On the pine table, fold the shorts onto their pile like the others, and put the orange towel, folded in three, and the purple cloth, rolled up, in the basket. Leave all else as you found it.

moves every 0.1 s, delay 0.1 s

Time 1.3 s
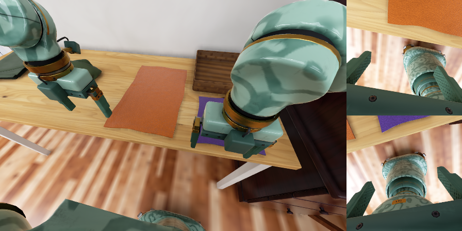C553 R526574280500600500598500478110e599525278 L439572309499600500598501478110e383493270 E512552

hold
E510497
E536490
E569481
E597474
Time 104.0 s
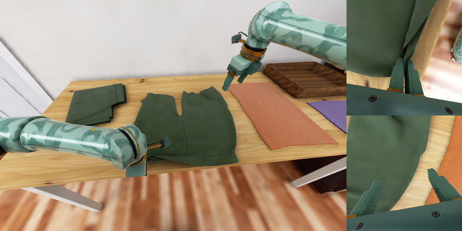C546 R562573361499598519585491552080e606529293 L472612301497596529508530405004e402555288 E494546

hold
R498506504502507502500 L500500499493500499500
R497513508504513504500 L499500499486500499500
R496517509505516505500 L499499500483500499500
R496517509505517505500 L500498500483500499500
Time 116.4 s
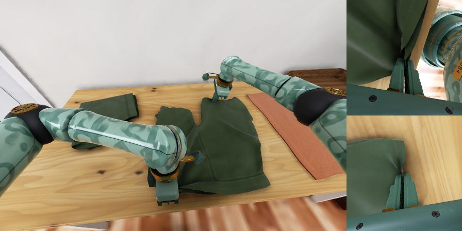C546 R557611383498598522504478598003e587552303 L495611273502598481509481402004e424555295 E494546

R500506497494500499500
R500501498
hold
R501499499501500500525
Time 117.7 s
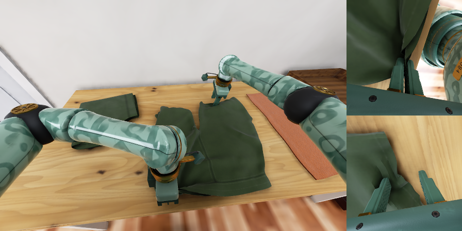C546 R557611382499599516506484599050e582552305 L495611273502598480509480402004e424555295 E494546

R500479499502504501500
R500479499502505501500
R499480497502505501505e509487498
R494481492501509503500
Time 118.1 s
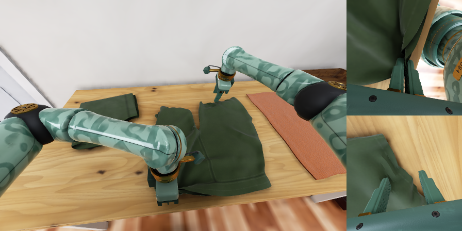C546 R557603382499598519513481597050e586548304 L495611273502598480509480402004e424555295 E494546

R489484486499513504506
R486486484498515505500
R485486484499516505505
R485486483499516505500
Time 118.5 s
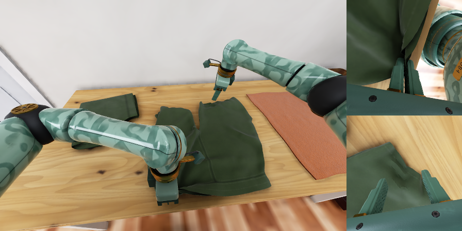C546 R553596377497598520532482593064e590544303 L495611273502598480509480402004e424555295 E494546

R486486483499516505505
R486486484498516506500
R486486483498516506505
R485486483499516505500
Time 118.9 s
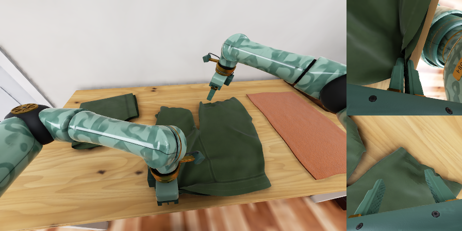C546 R547591370494598520555487583074e593540301 L495611273502598480509480402004e424555295 E494546

R485486483499516505505
R486486484499515505500
R486486484498515505505
R485486484498516505500
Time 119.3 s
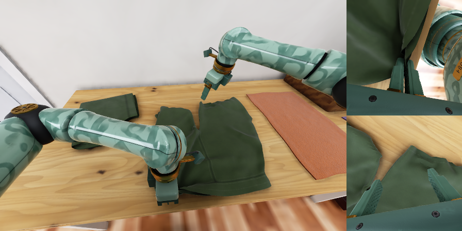C546 R540585364492597521573491568084e596536300 L495611273502598480509480402004e424555295 E494546

R485487483499516505505
R485486483499516505500
R487487484499514505500
R492491490499509503500
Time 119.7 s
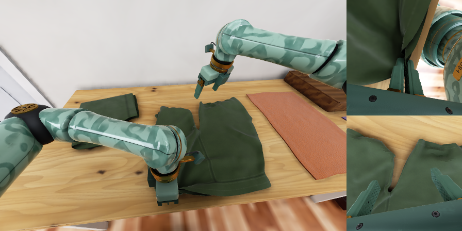C546 R534579357490597522587498549090e596531299 L495611273502598480509480402004e423555295 E494546

hold
hold
R500500500
R496500499500500501500
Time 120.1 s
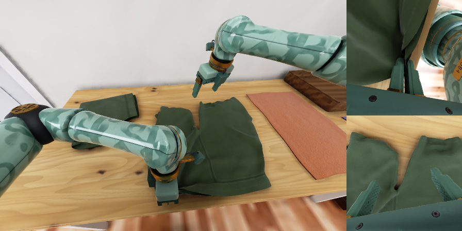C546 R533578356489597522590500544090e596529299 L495611273502598480509480402004e424555295 E494546

R481504499500503501500
R465508498499507501500
R456510498499509501500
R455510497499509502500
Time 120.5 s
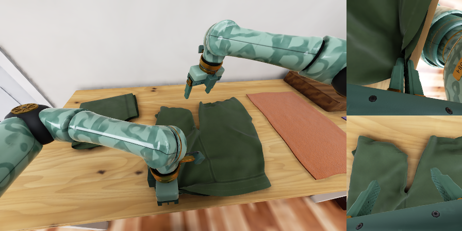C546 R523580356490597522592501538090e591530302 L495611273502598480509480402004e424555295 E494546

R457510497500509502500
R457510497500509502500
R456510497499508502500
R455510497499508502500
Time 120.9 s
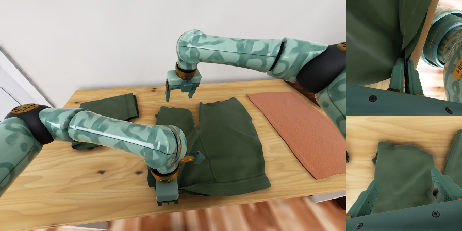C546 R504585355490597523597504525090e576530307 L495611273502598480509480402004e424555295 E494546

R455510498499509502500
R456510497500509501500
R456510497500509501500
R459509498500508502500
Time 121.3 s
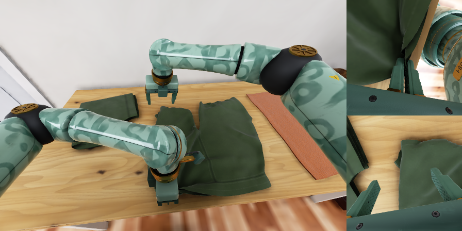C546 R486590354492597523599506513090e558532308 L495611273502598480509480402004e424555295 E494546

R474506499500505502500
hold
R500499500
hold
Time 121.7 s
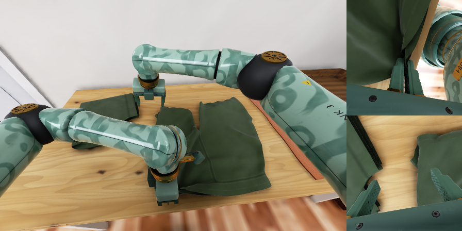C546 R477592354491597523600508506090e546534307 L495611273502598480509480402004e424555295 E494546

hold
R500502501501492499497
R500504502501485499495e505504500
R500506503501482500500
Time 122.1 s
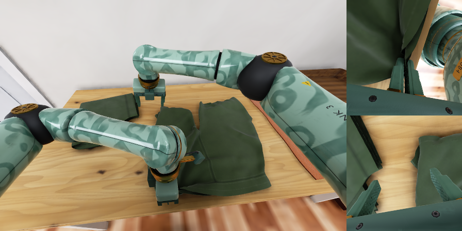C546 R477592354490597523599507514085e546534308 L495611273502598480509480402004e424555295 E494546

R501506503501482500497
R501506502501481499500
R500505502502481499497
R499506502502482500500
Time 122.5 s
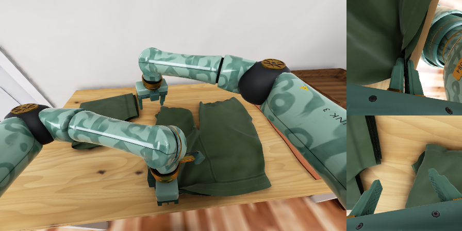C546 R477595356485597520591506540079e548538308 L495611273502598480509480402004e424555295 E494546

R500505502501482500500
R500506502501482499500
R500506502502482499495
R500506502502481500500
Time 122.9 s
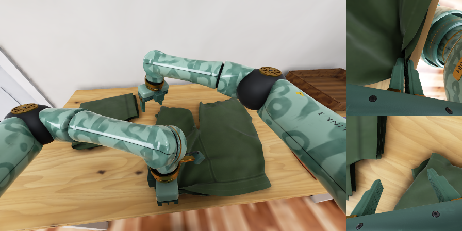C546 R476598357481597517578504563074e549542308 L495611273502598480509480402004e424555295 E494546

R501505502501482500497
R500506502501482499500
R500506502501482499497
R500506501501482500500
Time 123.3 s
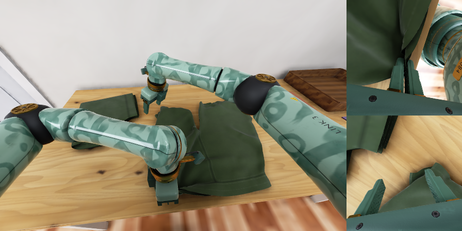C546 R477601358478597513558503582068e548546308 L495611273502598480509480402004e424555295 E494546

R500506501502482500497
R500506502502481499500
R500506502502481499500
R501505502501482500500
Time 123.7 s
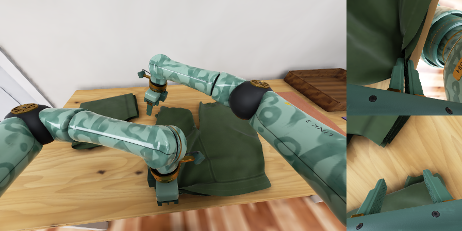C546 R477604358476597507533501594065e546549307 L495611273502598480509480402004e424555295 E494546

R501506502501483500500
R502512501501489499500
R502517500501496499497
R502520500
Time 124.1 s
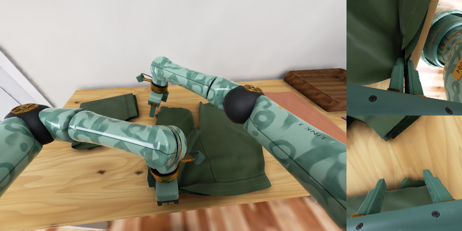C546 R477608359476597503514500599065e543552306 L495611273502598480509480402004e424555295 E494546

R504519500e501507499
R506512500500501499500e502502500
R509506500500501497500e502500501
R510503500499500495500
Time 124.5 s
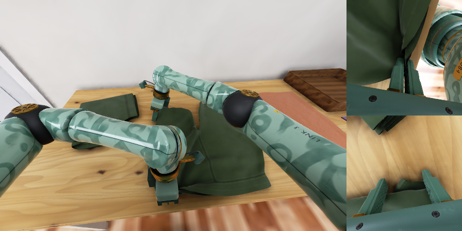C546 R479615359477597504515500599062e543555306 L495611273502598480509480402004e424556295 E494546

R509502500499500495500
R506501499
R503500499500500499500
hold
